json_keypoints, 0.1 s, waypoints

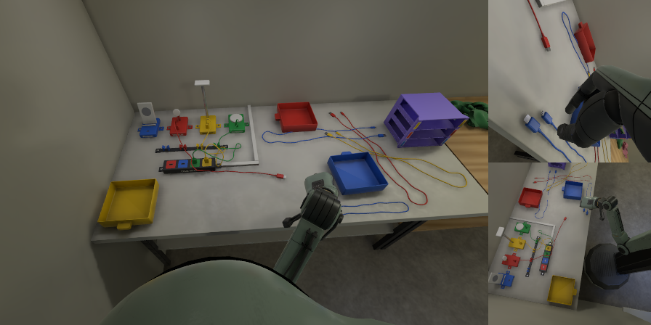R 375 -376 62, -9 -49 -87, 97 -24 3, 11, tips 19 35 149, 21 77 150, 8 52 90, -13 49 80. Base. Head -17 51. Camera 101 -22 721, 60 -18 -78, -29 -96 0
{"arm": {"points": [386.3, -316.8, 166.0, 360.2, -371.8, 61.4, 390.3, -379.3, 62.5], "thumb": [19.5, 34.7, 148.8], "index": [20.8, 77.4, 149.8], "middle": [7.6, 52.4, 90.0], "ring": [-13.4, 48.6, 79.9]}, "base": [0.0, 0.0, 0.000], "head": [-0.298, 0.899]}

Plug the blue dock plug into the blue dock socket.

{"arm": {"points": [396.3, -297.5, 135.3, 365.2, -373.3, 46.3, 394.8, -380.8, 47.6], "thumb": [19.4, 35.4, 148.7], "index": [20.7, 77.3, 149.6], "middle": [7.5, 52.3, 90.0], "ring": [-13.4, 48.7, 80.4]}, "base": [-0.3, 0.0, 0.000], "head": [-0.295, 0.898]}
